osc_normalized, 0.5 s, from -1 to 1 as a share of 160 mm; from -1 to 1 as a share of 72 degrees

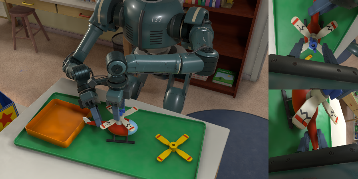R 549 10 59, 46 61 -64, 66 25 71, 23. L 525 86 131, -1 -1 -100, -98 -19 1, 53. Base. Camera 1170 477 848, -69 -35 -64, -43 90 -3

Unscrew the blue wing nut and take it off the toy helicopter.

[0.000, 0.000, 0.000, 0.000, 0.000, 0.000, 0.68, -0.001, 0.002, 0.000, -0.001, -0.009, -0.691, 0.04, 0.000, 0.000, 0.000]
